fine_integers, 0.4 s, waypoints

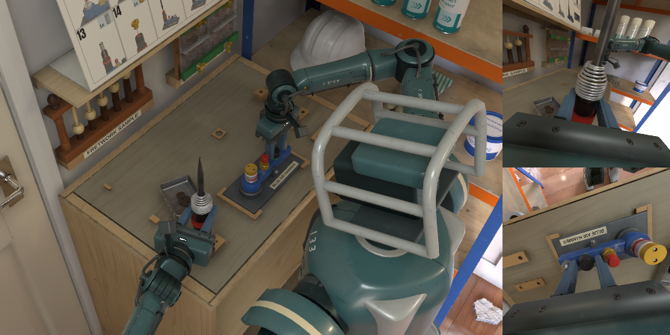R 427 -274 973, -1 0 -100, 5 100 0, 33. L 386 44 1088, 32 -94 -9, -95 -32 0, 35. Base. Camera -122 599 2101, 38 -53 -76, -79 -61 4
42656,-27431,97276,-768,-31336,-43,3288,38604,4388,108783,15255,-10919,13924,3464,0,0,0

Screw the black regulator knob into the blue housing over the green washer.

42619,-27451,97286,6568,-30607,-27,1955,38565,4402,108937,15223,-10905,13950,2571,2,9,-2
